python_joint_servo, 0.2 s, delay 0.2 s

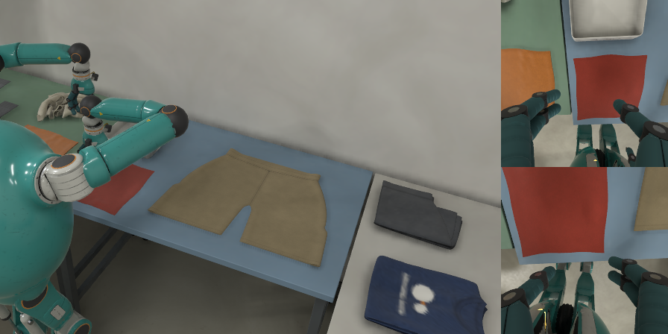R joints 104 45 -82 125 -83 80 0, 311 -41 972, 0 -1 -100, 19 -98 1, 77, tips 0 -52 146, 12 43 147, -12 43 147. L joints 93 57 -64 99 -83 97 -22, 465 160 1032, -1 0 -100, 9 -100 0, 77, tips 0 52 146, 12 -43 147, -12 -43 147. Torso joints 478. Base. Camera -710 -1133 2093, 71 36 -60, 51 -85 9
right.servo_j([1.819, 0.792, -1.428, 2.182, -1.453, 1.391, -0.006])
right.gripper.move(0.077)
right.move_thumb(0.000, -0.052, 0.146)
right.move_index(0.012, 0.043, 0.147)
right.move_middle(-0.012, 0.043, 0.147)
left.servo_j([1.615, 0.999, -1.119, 1.736, -1.446, 1.701, -0.380])
left.gripper.move(0.077)
left.move_thumb(0.000, 0.052, 0.146)
left.move_index(0.012, -0.043, 0.147)
left.move_middle(-0.012, -0.043, 0.147)
torso.move(0.478)
base.move(0.000, 0.000, 0.000)

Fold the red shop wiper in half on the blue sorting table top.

right.servo_j([1.793, 0.626, -1.470, 2.106, -1.536, 1.362, 0.081])
right.gripper.move(0.048)
right.move_thumb(0.000, -0.038, 0.146)
right.move_index(0.012, 0.024, 0.147)
right.move_middle(-0.012, 0.024, 0.147)
left.servo_j([1.536, 0.983, -1.159, 1.686, -1.532, 1.624, -0.383])
left.gripper.move(0.048)
left.move_thumb(0.000, 0.038, 0.146)
left.move_index(0.012, -0.025, 0.147)
left.move_middle(-0.012, -0.025, 0.147)
